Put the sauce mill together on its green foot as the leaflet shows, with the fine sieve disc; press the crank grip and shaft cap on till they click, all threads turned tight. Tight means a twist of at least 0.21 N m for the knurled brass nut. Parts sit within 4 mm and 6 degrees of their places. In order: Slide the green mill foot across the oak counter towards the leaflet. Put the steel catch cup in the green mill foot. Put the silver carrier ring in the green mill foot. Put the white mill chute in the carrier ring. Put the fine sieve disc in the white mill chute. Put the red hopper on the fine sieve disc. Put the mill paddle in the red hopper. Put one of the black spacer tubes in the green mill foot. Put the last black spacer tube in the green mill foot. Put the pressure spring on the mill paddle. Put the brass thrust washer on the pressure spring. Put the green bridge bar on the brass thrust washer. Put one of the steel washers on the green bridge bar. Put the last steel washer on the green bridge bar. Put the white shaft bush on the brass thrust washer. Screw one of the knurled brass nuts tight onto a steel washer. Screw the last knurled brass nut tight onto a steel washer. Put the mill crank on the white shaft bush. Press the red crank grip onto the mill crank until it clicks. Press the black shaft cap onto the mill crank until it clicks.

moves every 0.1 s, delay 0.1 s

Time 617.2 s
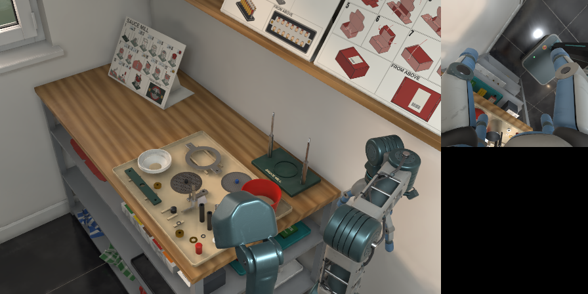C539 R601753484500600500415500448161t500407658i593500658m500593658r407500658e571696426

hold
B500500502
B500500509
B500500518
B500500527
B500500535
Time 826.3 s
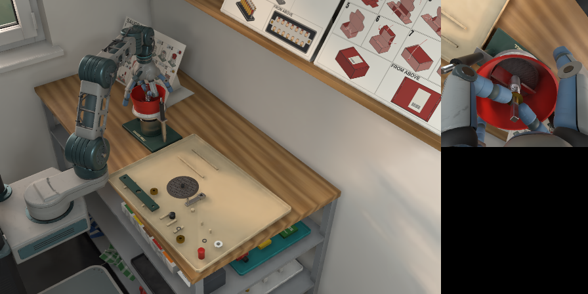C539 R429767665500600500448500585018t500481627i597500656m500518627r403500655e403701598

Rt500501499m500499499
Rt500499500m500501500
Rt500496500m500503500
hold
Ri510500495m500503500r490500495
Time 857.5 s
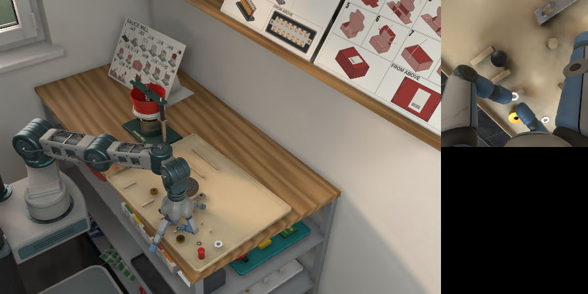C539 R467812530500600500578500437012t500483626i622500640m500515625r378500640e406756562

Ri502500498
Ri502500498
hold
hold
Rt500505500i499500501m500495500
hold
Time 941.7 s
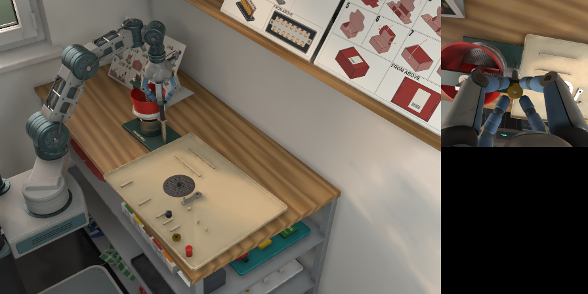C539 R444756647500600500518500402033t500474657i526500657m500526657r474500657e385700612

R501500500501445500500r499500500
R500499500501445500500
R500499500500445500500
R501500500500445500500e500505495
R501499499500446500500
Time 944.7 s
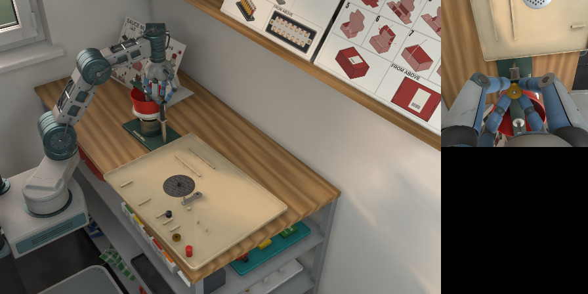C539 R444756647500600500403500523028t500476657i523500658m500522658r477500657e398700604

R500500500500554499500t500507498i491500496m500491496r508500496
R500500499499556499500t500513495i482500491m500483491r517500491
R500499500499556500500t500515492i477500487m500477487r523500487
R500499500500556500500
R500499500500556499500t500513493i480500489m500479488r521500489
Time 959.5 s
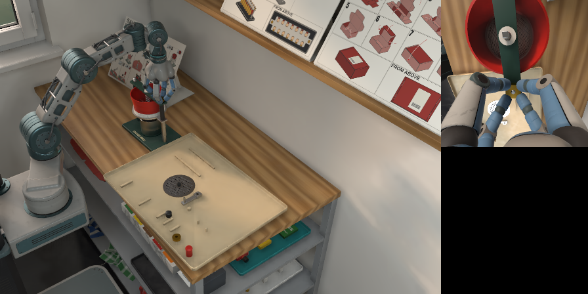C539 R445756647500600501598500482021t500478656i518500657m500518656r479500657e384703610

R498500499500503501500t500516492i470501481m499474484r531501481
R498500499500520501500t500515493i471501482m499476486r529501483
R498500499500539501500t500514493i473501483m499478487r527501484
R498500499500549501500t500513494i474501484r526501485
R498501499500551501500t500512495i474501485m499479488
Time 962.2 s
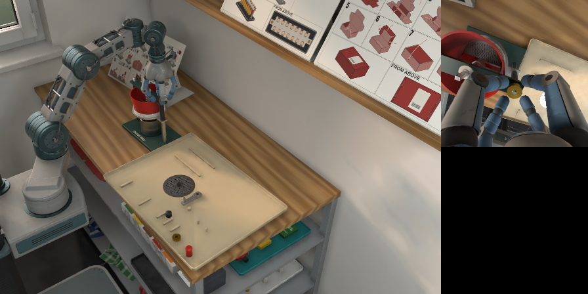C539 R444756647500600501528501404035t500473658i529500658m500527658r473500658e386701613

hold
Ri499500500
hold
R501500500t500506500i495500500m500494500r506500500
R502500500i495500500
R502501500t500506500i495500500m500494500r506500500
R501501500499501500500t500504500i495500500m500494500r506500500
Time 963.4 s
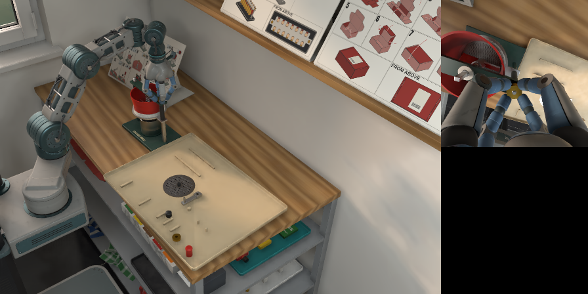C539 R445756647500600500527500404023t500479657i521500657m500521658r479500657e386700613

Rt500522488
Ri470500481
R501499500500505500500
R501499500500511500500
R501499500501512500500
R501499500501508500500
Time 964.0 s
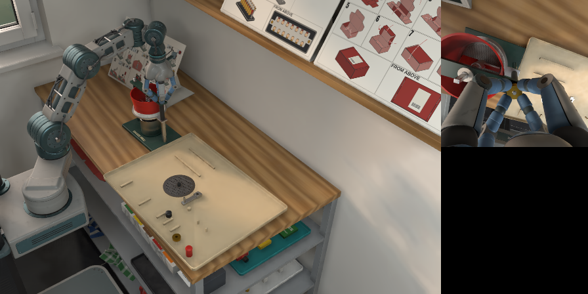C539 R445756647500600500522500402021t500480657i520500657m500520657r480500657e386700613

R501499500500504500500
hold
hold
hold
R501500500500509500500
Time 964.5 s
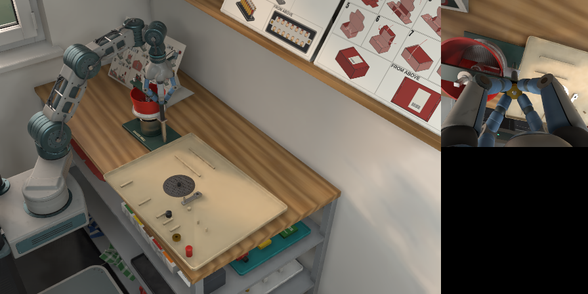C539 R445756647500600500517500401022t500480657i520500657m500521658r479500657e387700613

R501499500500515500500
R501499500500512500500
hold
R500500499
hold
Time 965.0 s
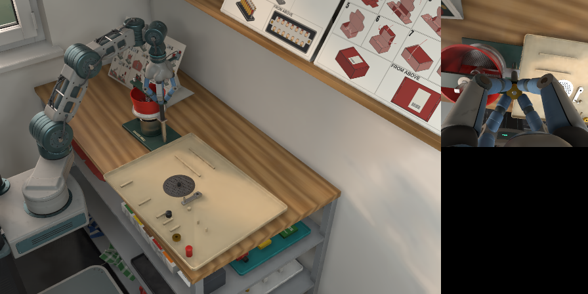C539 R445756647500600500505500400022t500480657i520500657m500521658r479500658e387700613

hold
Rt500516492i477500487m499474485r526500486
Rt500506498i492500496m500491496r509500496
Rt500499500i501500500m500501500r499500500
Rt500497500i503500500m500503500r497500500
R500500500t500496500i505500500m500505500r496500500
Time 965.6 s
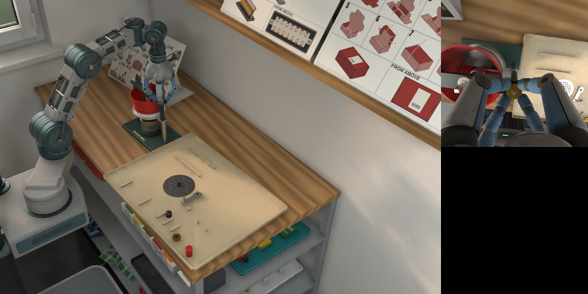C539 R445756647500600500504500400026t500478658i522500657m500522658r477500658e387700613

hold
Rt500498500i502500500
Ri501500500
Ri501500500r499500499
Rt500499500
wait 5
R501500500
hold
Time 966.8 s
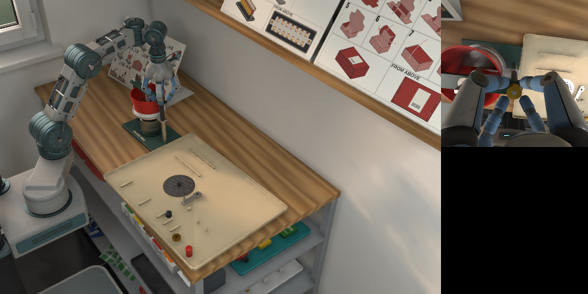C539 R445756647500600500503500400034t500473658i526500657m500527658r473500657e387700614

hold
R500500500
hold
R500499500
R500493500
R500486500
R501482497
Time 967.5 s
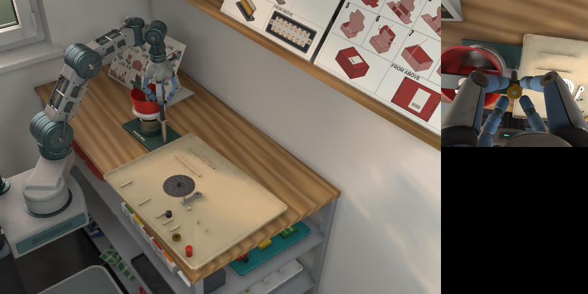C539 R445755647500600500503500400034t500473658i526500657m500527658r473500657e388699613

R502480495501499500500
R502479493501497500500e510483465
R503488483500494500500e503490476
R506498469500490501500e493500498
R505503466501487501500e489507512
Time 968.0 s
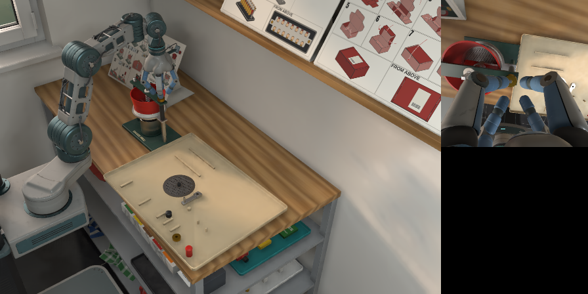C539 R446747643501600500508500400034t500473658i526500657m500527658r473500657e390691600

R505512460500485500500e492512511
R508517451499483500500e496515505
R509520447499482500500
R508520447499482500500
R508520446499481500500
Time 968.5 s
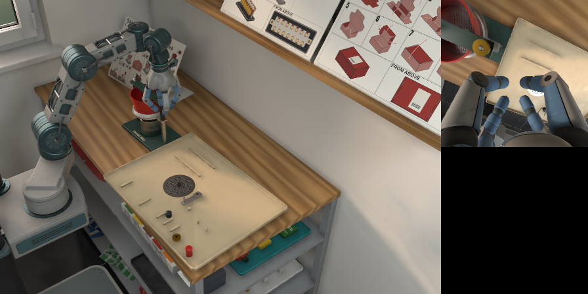C539 R450752621500600502535502406035t500473658i526500657m500527658r473500657e387697603

R508520446499481500500
R508520447499482500500
R508519447499482500500
R509519447499482499500
R509518447499482499500
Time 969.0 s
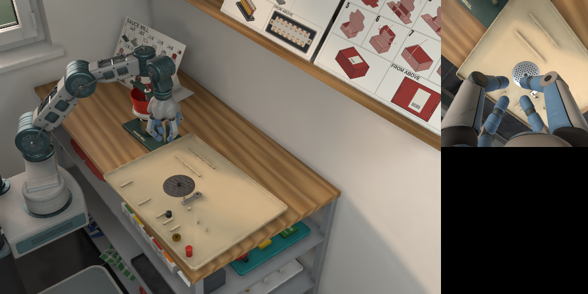C539 R454762593499600501565502424035t500473658i526500657m500527658r473500657e389706593

R508518448499482500500
R509518448500482500500
R509518448500482500500
R508518448500482500500
R509518449500482499500
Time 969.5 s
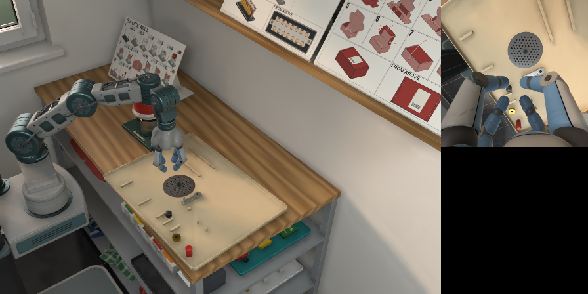C539 R459772565499600501586501450035t500473658i526500657m500527658r473500657e394716580

R509518448500482499500
R509518448499482499500
R509518448499482499500
R509519449500482500500
R508521451500483500500
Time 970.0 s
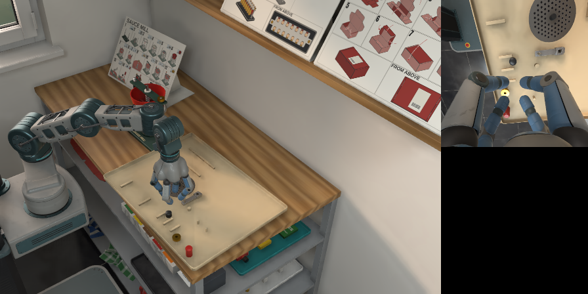C539 R463782538499600500598501482035t500473658i526500657m500527658r473500657e400725566

R506527462500487499500
R504532476500491499500
R502529488
R501522496
R500512500
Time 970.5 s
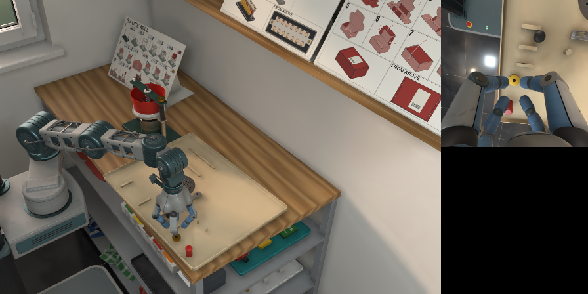C539 R466796520499600501600501503035t500473658i526500657m500527658r473500657e406739556

hold
hold
hold
hold
hold
R500499502500503501500
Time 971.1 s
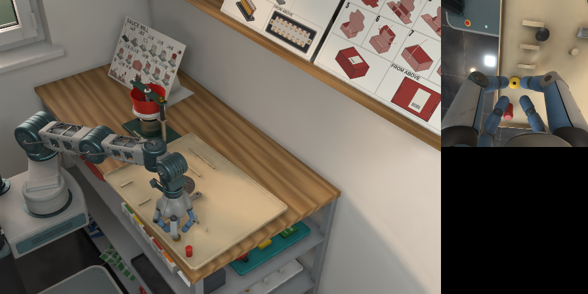C539 R466799520499600501600501502035t500473658i526500657m500527658r473500657e406742556

R500498503501507501500
R500497505501512502500
R499497506501516503500
R499495508501520505500
R499494509501524506500
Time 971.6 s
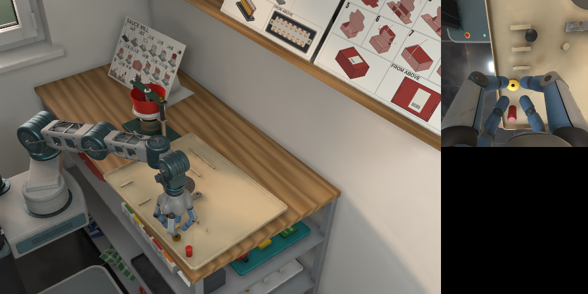C539 R466797523496600502598504482035t500473658i526500657m500527658r473500657e407739557

R498493510501527506500
R496492512500531507500
R495490513500535509500
R494490514499538510500
R492489514498540512500e510474504
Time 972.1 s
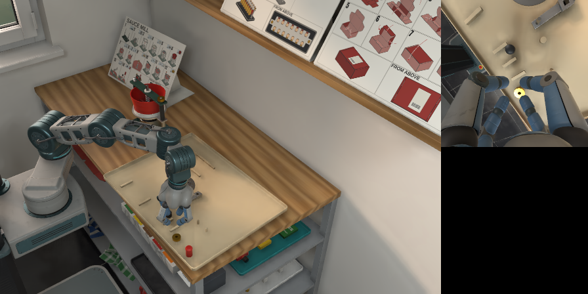C539 R464793529486599508572516432035t500473658i526500657m500527658r473500657e414729561

R489487515496543513500e510470504
R487485514494545514500e511471505
R485485514492547516500e512472505
R482485514491549518500e511470503
R481485510489545518500
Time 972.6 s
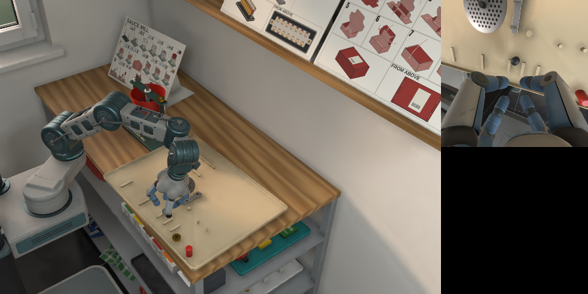C539 R456786537471594516494515401035t500473658i526500657m500527658r473500657e419715564

R485489502488531515500
R493495491490510510500
R500502482494492505500e508478491
R503507478497483502500e505479487
R504509478498480500500e502481486
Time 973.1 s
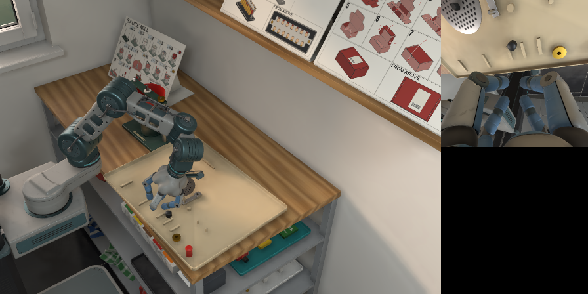C539 R452783533458590509467494406035t500473658i526500657m500527658r473500657e424702562

R504510480499480498500e500485486
R502511481500480497500e496486484
R500512483501481496500e492486482
R498514485502482496500e489487480
R498514488505480495500e487489480
